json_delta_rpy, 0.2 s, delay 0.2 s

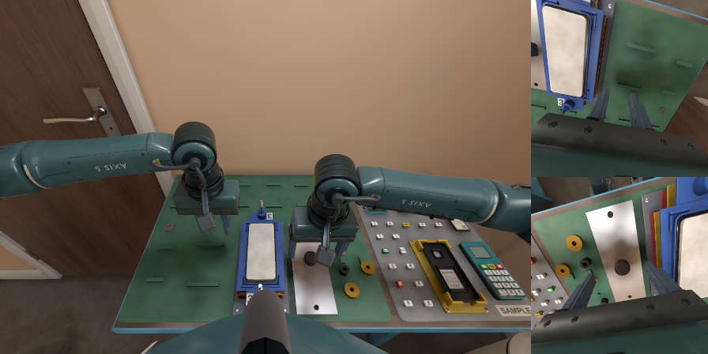R 358 -105 58, -1 0 -100, 0 100 0, 88. L 394 104 93, 0 -1 -100, 0 100 -1, 34. Base. Head 0 43. Camera 112 0 503, 73 0 -68, 0 -100 0

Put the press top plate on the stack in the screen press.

{"right": {"position": {"x": -0.1, "y": 0.3, "z": 0.0}}, "left": {"position": {"x": 16.7, "y": 39.8, "z": -13.5}, "grip": 0.29}}
